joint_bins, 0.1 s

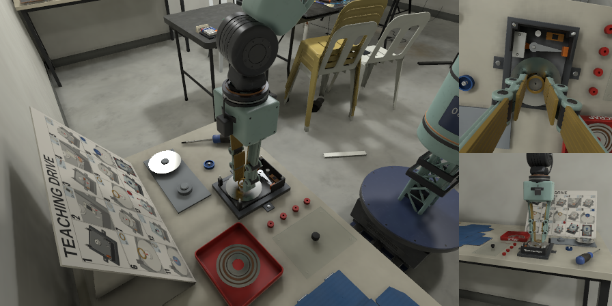R joints 12 54 85 0 41 -12, 904 -180 841, 0 0 -100, 0 100 0, 31. Torso joints 130. Base. Camera 1180 197 1360, -39 -62 -68, -84 55 -3

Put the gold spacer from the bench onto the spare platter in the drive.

128 129 128 128 127 128 37 128 128 128 128
